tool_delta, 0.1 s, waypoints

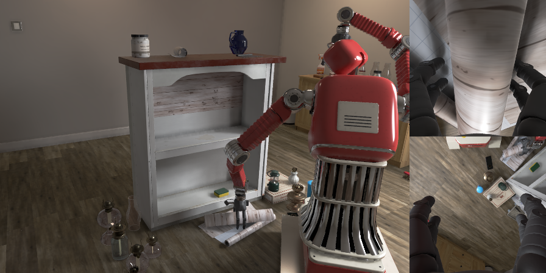R 694 165 1713, 0 100 0, -97 0 24, 126, tips 18 -74 147, 18 74 147, -18 74 147, -18 -74 147. L 213 1064 1631, 0 100 0, -5 0 100, 101, tips 18 58 147, 18 -59 147, -18 -59 146, -18 58 147. Camera 1082, 0 32 95, 100 -1 0

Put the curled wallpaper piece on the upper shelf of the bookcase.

R500500499500500500500 L500500500500500500501i500500500m500500500r500499500
